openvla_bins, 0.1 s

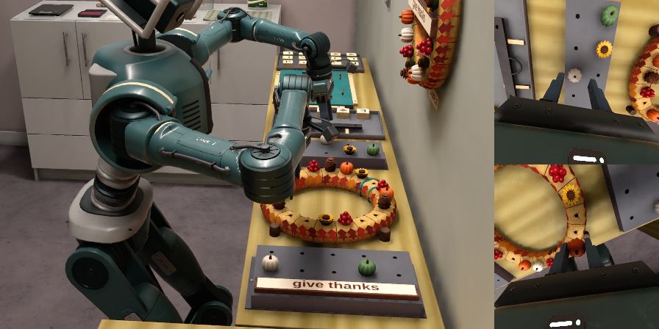R 97 38 1433, -1 91 42, -33 40 -86, 30. L 219 -122 1819, 20 91 37, -24 41 -88, 46. Base. Camera 769, 0 -90 -43

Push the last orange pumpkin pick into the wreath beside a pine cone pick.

128 128 128 128 128 128 0 128 128 128 128 128 128 106 128 128 128
